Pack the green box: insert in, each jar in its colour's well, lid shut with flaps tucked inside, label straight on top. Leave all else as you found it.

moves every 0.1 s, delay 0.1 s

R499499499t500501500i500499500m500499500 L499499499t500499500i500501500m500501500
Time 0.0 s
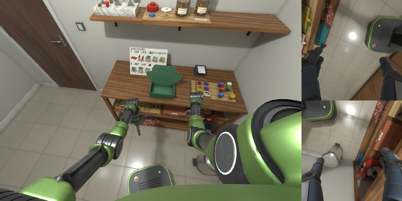C556 R585729361500600500475500597126t500425646i512574647m488574647e560648297 L473729347500600500525500403126t500575645i512426647m488426647e453639285

R497498501501498500500t500509500i500491500m500491500 L493501503503501500500t500491500i500509500m500509500
R494497504502494501500t500512500i500488500m500488500 L482503510508503499500t500488500i500512500m500512500
R490495507503490501500t500511500i500489500m500489500 L465506519514505499500t500489500i500511500m500511500
R487494509504487501500t500510499i500490499m500490499 L448507527520509499500t500489500i500511500m500511500
R483493511505484501500t500511500i500489500m500489500 L434507530524512500500t500489500i500511500m500511500
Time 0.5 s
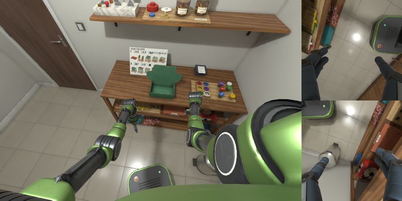C556 R582728363499600502468498595106t500438646i512561647m488561647e559648297 L466730351501600510522509403107t500563646i512439647m488439647e451640284

R480491513505481501500t500511500i500489500m500489500 L426504529526514503500t500489500i500511500m500511500
R478490514505478501500t500512500i500488500m500488500 L422500524525516506500t500489500i500511500m500511500
R477489514505477501500t500511500i500489500m500489500 L420496519524518509500t500489500i500511500m500511500
R477489514505476501500t500511500i500489500m500489500 L419492512522520512500t500497500i500502500m500502500
R477489513505476501500t500511500i500488500m500488500 L418489506520521515500t500486498i500510499m500510499
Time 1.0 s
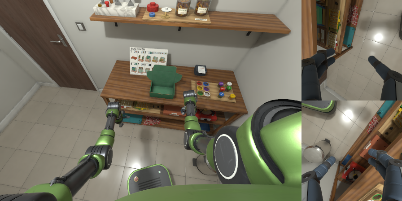C556 R575725369496600508443491581072t500455646i512544647m488544647e556649295 L436731363502591542499542409074t500546646i512455647m488455647e442646274

R476488512505476500500t500512500i500488500m500488500 L418486498517522518500t500498500i500501500m500501500
R476487510504476500500t500504499i500497499m500497499 L418484491514522520500t500486498i500512499m500512499
R476487509504476499500t500514497i500490498m500490498 L420482482511523522500t500502500i500500501m500500501
R477486508503476499500t500503500i500498500m500498500 L422481476508523524500t500503500i500499500m500499500
R477486508503476498500t500512498i500490499m500490499 L425480469504523526500
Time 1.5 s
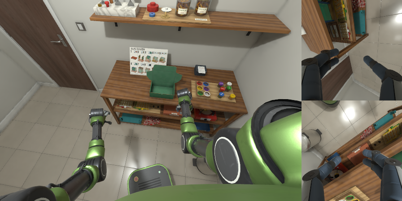C556 R565720374492599512419487557043t500470644i512531646m488531646e552650292 L403725362497579561460555427058t500537645i512462647m488462647e436651262

R477486507503477498500t500499501i500501501m500501501 L428479463501522527500
R477486506503477498500t500498501i500500501m500500501 L432478458497521528500
R478485505503477497500 L435477453494520528500
R478484504503476496500i500501500m500501500 L439476449491518529500
R479484503502476496500 L442476445488517529500
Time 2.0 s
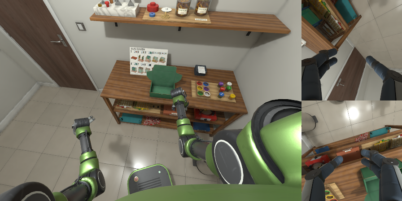C556 R556714377492599513404488526042t500470645i512529647m488529647e549651289 L374716347488578562423532445066t500542645i512459647m488459647e436654248

R479484502502476495500t500499500 L446475442486516528500
R480483502502477495500 L449474439483515527500
R481484502502478495500 L453473437481513527500
R483485501501481495500 L457472436479512526500
R486488500501483496500 L464473441480509523500
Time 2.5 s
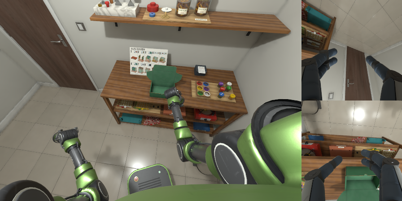C556 R547708379494599513400495493043t500469646i512530647m488530647e547652285 L352706322470582548408488462066t500542645i512459647m488459647e441655238

R489489499501486496500 L472477450482507519500
R492492499501490497500 L482483466487504513500
R496494500501494498500 L491490481493502508500
hold
R500499499
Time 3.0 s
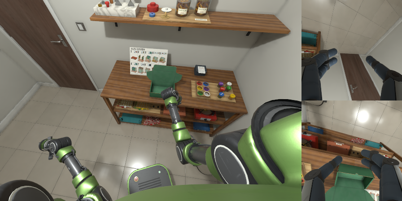C556 R543704379497599513403500477043t500469646i512530647m488530647e546653283 L342699306456582535411463475066t500542645i512459647m488459647e446656232

hold
hold
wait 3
L501499498
hold
hold
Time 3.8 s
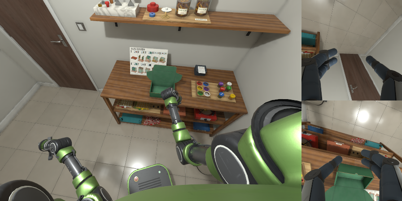C556 R543704379497599513403500477043t500469646i512530647m488530647e546653283 L342699306455582535411462475066t500542645i512459647m488459647e446656232

hold
L500500499
R501504498e500505501 L500505499e499505501
R501512499e500513501 L500513499e499514501
R500522499e500522501 L501522499e499522501
R500530499e500526501 L501529500e499527501
R500532499e500528501 L501532500e499528501
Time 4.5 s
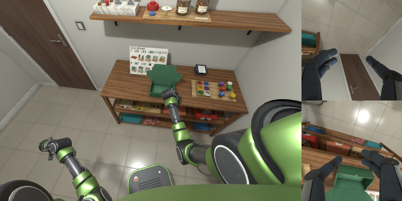C556 R543704379497599513403500477043t500469646i512530647m488530647e546653283 L342699306455582535411462475066t500542645i512459647m488459647e446656232

R501531499e500528500 L500530499e499528501
R501529499e500528501 L500529499e499528501
R501527499e500528501 L500527498e499528501
R500523499e500528501 L501522499e499528500
R500514499e500521501 L501514499e500522500
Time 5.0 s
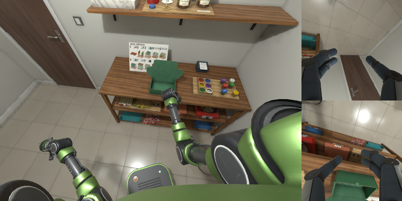C556 R543706379497599513403500477043t500469646i512530647m488530647e546653282 L342700306455582535411462475066t500542645i512459647m488459647e446656232

hold
hold
hold
hold
B501500499
B505498497
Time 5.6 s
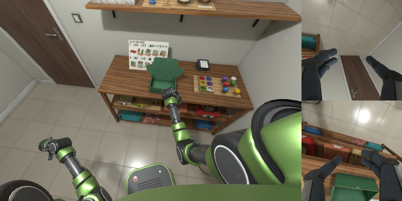C556 R543704379497599513403500477043t500469646i512530647m488530647e546653283 L342699306455582535411462475066t500542645i512459647m488459647e446656232

B512494494
B520490490
R502502502 B526487486
B532484482
B538481479
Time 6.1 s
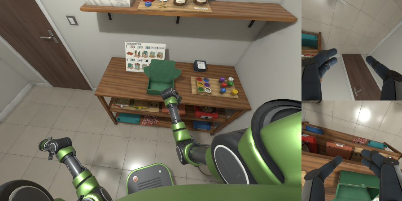C556 R543703379497599514403500477043t500469646i512530647m488530647e547653284 L343699307455582535411462475066t500542645i512459647m488459647e446656233

B544478477
B548476475
B551474472
B554473470
B557471469
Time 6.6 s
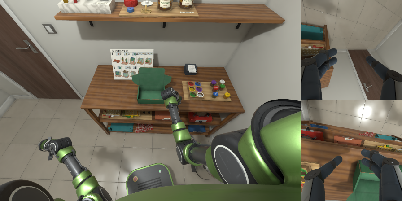C556 R543704379497599514403500477043t500469646i512530647m488530647e547653283 L343699306455582535411462475066t500542645i512459647m488459647e446656232

B559470469
B559470468
B558470468
B557471469
B555472470
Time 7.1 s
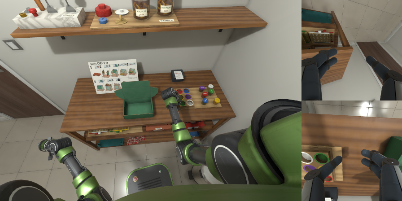C556 R543704378497599513403500477043t500469646i512530647m488530647e547653282 L342699306455582535411462475066t500542645i512459647m488459647e446656231

B553474471
B549475473
B545478476
B540480479
B534483481
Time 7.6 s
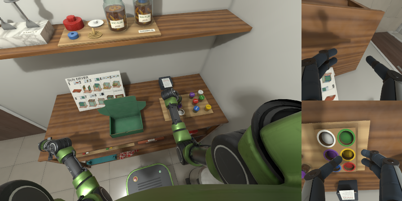C556 R543704378497599513403500477043t500469646i512530647m488530647e546653281 L342699305455582535411462475066t500542645i512459647m488459647e446655231

B528486484
B521490488
B515493492
B508496496
hold
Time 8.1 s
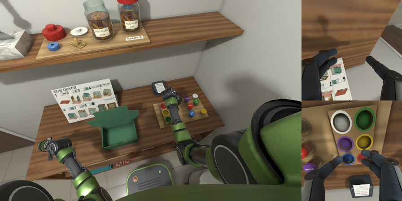C556 R543704378497599513403500477043t500469646i512530647m488530647e546653281 L342699305455582535411462475066t500542645i512459647m488459647e446655230

hold
hold
hold
hold
hold
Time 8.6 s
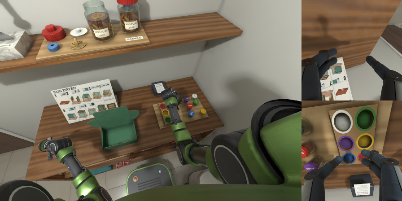C556 R543704379497599514403500477043t500469646i512530647m488530647e546653283 L342699306455582535411462475066t500542645i512459647m488459647e446656232

hold
hold
hold
R496514496500499500500
R492529494500498500500
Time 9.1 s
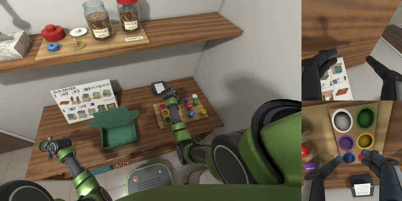C556 R543704378497599513403500477043t500469646i512530647m488530647e546653282 L342699306455582535411462475066t500542645i512459647m488459647e446656232

R490538492
R491537493
R494532494501499501500
R497528496
R499525498
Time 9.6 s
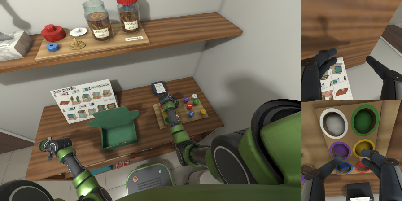C556 R540717376497599513403500475043t500469646i512530647m488530647e546653281 L342699306455582535411462475066t500542645i512459647m488459647e446656232

R500522499500500500500
R500515499
hold
hold
hold
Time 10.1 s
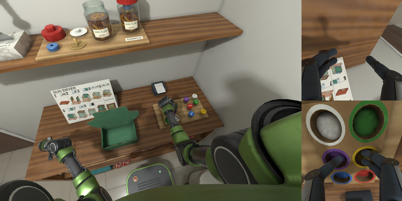C556 R540725376496599513403500475043t500469646i512530647m488530647e546653282 L342699306455582535411462475066t500542645i512459647m488459647e446656232

R501500499
hold
Rt500505500i500495500m500495500
hold
Rt500505500i500495500m500495500
Rt500505500i500495500m500495500
Rt500505500i500495500m500495500
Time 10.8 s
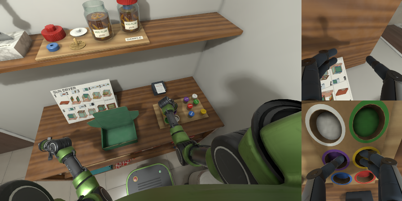C556 R540725376496599513403500475034t500474646i512525647m488525647e546653282 L342699306455582535411462475066t500542645i512459647m488459647e446656232

Rt500505500i500495500m500495500
Rt500505500i500495500m500495500
Rt500505500i500495500m500495500
Rt500505500i500495500m500495500
Rt500505500i500495500m500495500
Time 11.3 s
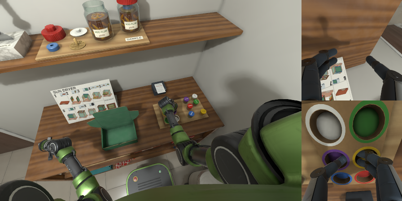C556 R540725376496599513403500475020t500481646i512518647m488518647e546653282 L342699306455582535411462475066t500542645i512459647m488459647e446656232

Rt500503500i500495500m500495500
Rt500503499i500498499m500498499
Rt500507497i500496498m500496498
Rt500511495i500493497m500493497
R500491499t500511495i500492497m500492497
R500475499i500491497
R500461498m500491497
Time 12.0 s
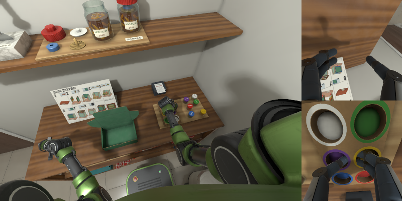C556 R540725376496599513403500475013t500485645i512516647m488515646e546653282 L342699306455582535411462475066t500542645i512459647m488459647e446656232

R498453496
R495456491500495500500
R491465485500486500500
R488478479500476500500
R484487473500469500500
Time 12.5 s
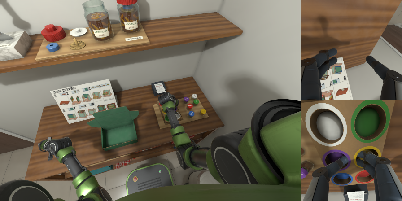C556 R538709374496599513405500469013t500485645i512515647m488515646e546654277 L342699306455582535411462475066t500542645i512459647m488459647e446656232

R482494469500465500500
R480497466500464500500
R479499465500463500500
R478500465500463500500
R478500466500463501500
